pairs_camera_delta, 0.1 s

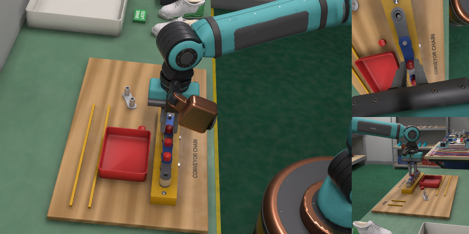R -15 23 1373, -10 77 63, 99 10 4, 17. Camera 972, 10 -77 -63

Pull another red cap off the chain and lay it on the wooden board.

position x=+1 y=-5 z=-4 rotation rx=-0.1 ry=+0.0 rz=+0.0 grip=-17
